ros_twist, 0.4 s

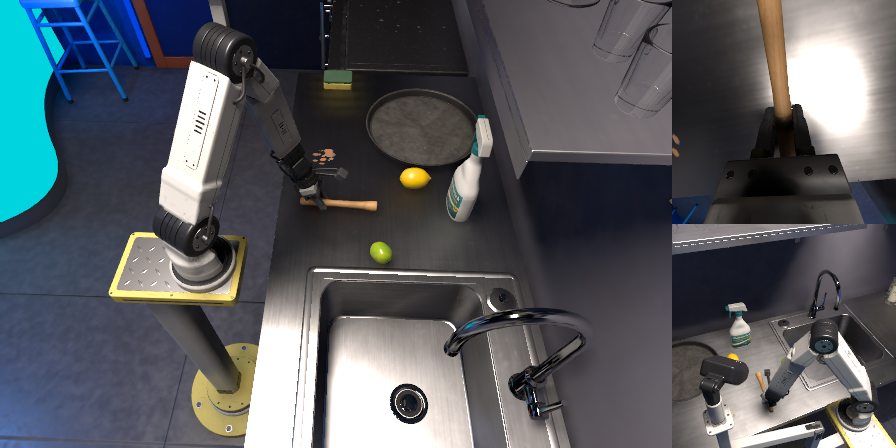R 347 258 14, 40 -3 -92, -6 -100 0, 18. Camera 400 -447 896, -1 58 -81, 100 4 1

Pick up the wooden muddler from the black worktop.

twist: {linear: {x: 0.003, y: -0.003, z: 0.074}, angular: {x: 0.00, y: 0.00, z: 0.00}}
gripper: {position: 0.000}
